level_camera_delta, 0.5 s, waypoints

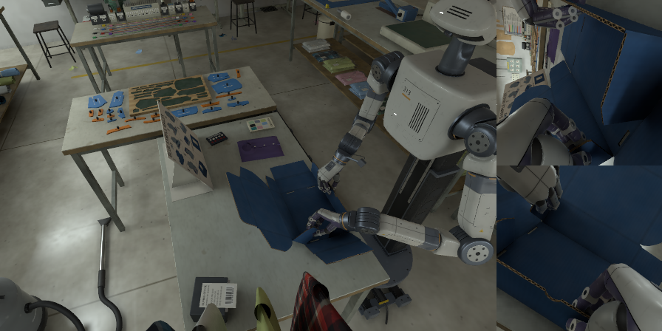R 309 964 788, 13 98 -18, -94 6 -34, 0, tips 16 36 122, 21 48 125, 3 48 123, -12 47 121, -28 49 109. L 212 951 587, -61 76 -21, 29 -2 -96, 0, tips 15 -38 124, 21 -50 125, 4 -51 124, -13 -50 121, -28 -50 110. Base. Camera 1799, -3 71 70, 100 4 0

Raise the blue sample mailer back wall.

R500510500501500499500t505536480i497476487m502491495r501496498 L524533506513498467500t507459475i498522488m500509496r502506498l501503499 B500500500
